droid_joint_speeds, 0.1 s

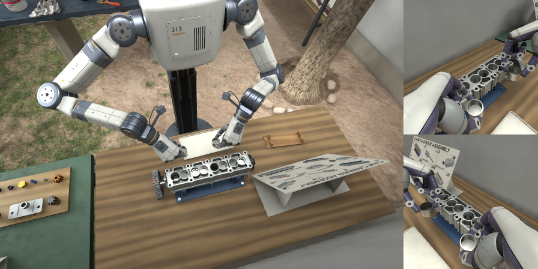R joints 30 62 -49 126 61 -46 44, 434 -132 202, -17 47 -86, 94 34 0, 17, tips 14 24 124, 15 68 125, 6 45 63, -10 43 56, -22 42 51. L joints 23 30 -38 122 47 -70 38, 440 16 201, -21 -46 -87, -91 42 0, 17, tips 15 -24 124, 15 -67 125, 7 -45 62, -10 -43 56, -22 -42 50. Torso joints 825. Base. Camera 787 -171 950, -46 16 -87, 31 95 1

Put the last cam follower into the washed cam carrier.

[0.25, -0.07, 0.04, -0.68, 0.71, 0.00, -0.76, 0.98, 0.000, 0.000, 0.000, 0.000, 0.000, 0.000, 0.000, 0.000, 0.000, 0.000, 0.000, 0.000, 0.000, 0.000, 0.000, 0.44, -0.36, -0.10, -0.76, 0.12, 0.05, -0.26, 0.98, 0.000, 0.000, 0.000, 0.000, 0.000, 0.000, 0.000, 0.000, 0.000, 0.000, 0.000, 0.000, 0.000, 0.000, 0.000, 0.000, 0.000, 0.000, 0.00]
